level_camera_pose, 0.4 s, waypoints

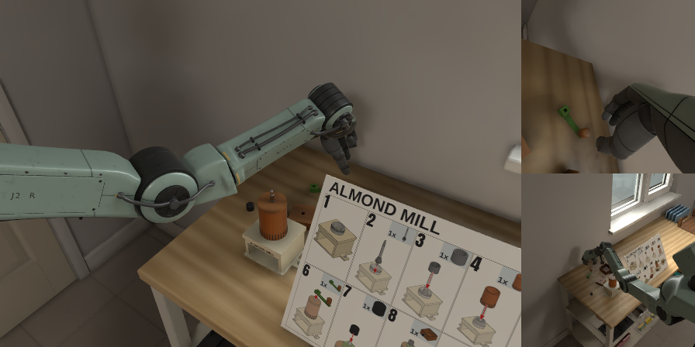R 162 631 832, 34 94 0, -1 0 100, 33, tips 20 30 148, 31 82 150, 8 82 150, -13 48 80. Camera 727, -4 62 78, 100 6 0
R541658458534594500499500600033t500500500i500500500m500500500r500500500

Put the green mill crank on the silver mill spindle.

R540666458i500501500m500501500r499500500
